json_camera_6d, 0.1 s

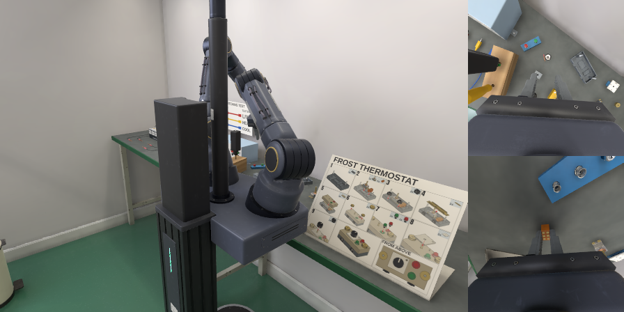R 246 199 1276, 33 93 19, 33 -30 90, 15. L 142 -93 1549, 19 80 57, 92 6 -39, 37. Base. Camera 612, 0 -95 -31
{"right": {"position": [0.246, 0.199, 1.276], "rotation": [-0.886, 0.231, 0.403, 0.330, -0.297, 0.896], "gripper": 0.015}, "left": {"position": [0.142, -0.093, 1.549], "rotation": [0.346, -0.597, 0.724, 0.920, 0.062, -0.388], "gripper": 0.037}, "base": [0.000, 0.000, 0.000]}

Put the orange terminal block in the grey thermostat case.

{"right": {"position": [0.246, 0.195, 1.274], "rotation": [-0.886, 0.232, 0.402, 0.330, -0.297, 0.896], "gripper": 0.010}, "left": {"position": [0.142, -0.093, 1.549], "rotation": [0.346, -0.597, 0.724, 0.920, 0.063, -0.388], "gripper": 0.037}, "base": [0.000, 0.000, 0.000]}
